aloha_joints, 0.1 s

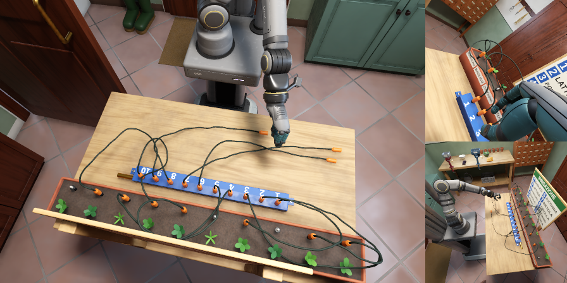R joints -104 25 -71 121 15 6 7, 446 263 187, 21 -5 -98, 91 38 18, 12, tips 13 22 104, 13 57 105, 5 36 62. Torso joints 578. Base. Camera 797 183 892, -40 -13 -91, -21 98 -4
[-1.818, 0.441, -1.234, 2.111, 0.259, 0.112, 0.116, 0.15, 0.013, 0.022, 0.104, 0.013, 0.057, 0.105, 0.005, 0.036, 0.062, 0.578, 0.000, 0.000, 0.000]

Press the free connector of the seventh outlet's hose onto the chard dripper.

[-1.779, 0.522, -1.077, 2.041, 0.355, 0.118, 0.298, 0.15, 0.012, 0.022, 0.104, 0.013, 0.057, 0.105, 0.005, 0.036, 0.063, 0.578, 0.000, 0.000, 0.000]
